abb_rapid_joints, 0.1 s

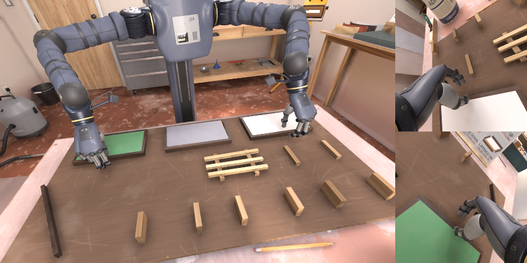R joints 77 77 -94 95 74 -50 28, 509 -454 47, -20 1 -98, 98 -5 -21, 30, tips 15 24 124, 24 70 125, 6 70 125, -10 40 66, -21 39 60. L joints 87 31 -104 73 72 -58 52, 660 179 63, -21 -1 -98, -98 -3 21, 31, tips 15 -24 124, 24 -70 126, 6 -70 125, -10 -40 66, -22 -39 60. Torso joints 631. Base. Camera 1025 -285 482, -74 24 -63, 36 93 -6
T_ROB_R: MoveAbsJ [76.7,77.2,-94.4,95.3,73.5,-50.0,27.5], vmax, fine, tool0;
T_ROB_R: g_MoveTo 30.2;
T_ROB_R: Set_thumb [14.9,24.4,123.9];
T_ROB_R: Set_index [23.9,69.7,125.5];
T_ROB_R: Set_middle [5.9,69.5,125.1];
T_ROB_R: Set_ring [-9.9,40.0,66.3];
T_ROB_R: Set_little [-21.0,39.3,59.6];
T_ROB_L: MoveAbsJ [87.2,31.1,-103.7,73.2,72.0,-57.6,52.1], vmax, fine, tool0;
T_ROB_L: g_MoveTo 30.9;
T_ROB_L: Set_thumb [15.2,-23.8,124.5];
T_ROB_L: Set_index [24.0,-69.7,125.6];
T_ROB_L: Set_middle [6.3,-69.6,125.3];
T_ROB_L: Set_ring [-9.6,-40.4,65.8];
T_ROB_L: Set_little [-21.5,-38.8,60.0];
Set_torso [630.5];
Set_base [0.0,0.0,0.0];

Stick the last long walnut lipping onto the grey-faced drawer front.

T_ROB_R: MoveAbsJ [76.2,76.7,-94.7,95.1,72.6,-50.0,28.7], vmax, fine, tool0;
T_ROB_R: g_MoveTo 30.3;
T_ROB_R: Set_thumb [14.7,24.6,123.9];
T_ROB_R: Set_index [23.8,70.1,125.3];
T_ROB_R: Set_ring [-9.9,40.0,66.4];
T_ROB_R: Set_little [-21.6,39.4,59.7];
T_ROB_L: g_MoveTo 30.6;
T_ROB_L: Set_thumb [15.5,-24.5,124.7];
T_ROB_L: Set_index [23.9,-69.8,125.6];
T_ROB_L: Set_middle [5.5,-69.2,125.3];
T_ROB_L: Set_ring [-9.6,-40.3,65.8];
T_ROB_L: Set_little [-21.4,-38.6,59.4];
